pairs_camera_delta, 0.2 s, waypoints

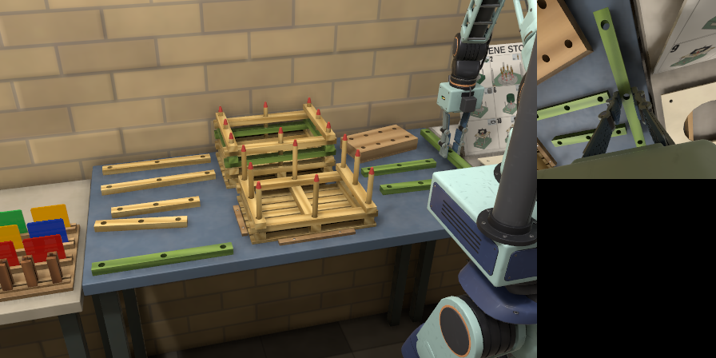R 491 -82 1461, 1 86 52, 97 -13 19, 23. Base. Camera 726, -1 -86 -51

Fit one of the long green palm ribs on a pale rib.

position x=-15 y=-29 z=-32 rotation rx=-0.5 ry=-2.9 rz=-1.9 grip=-23
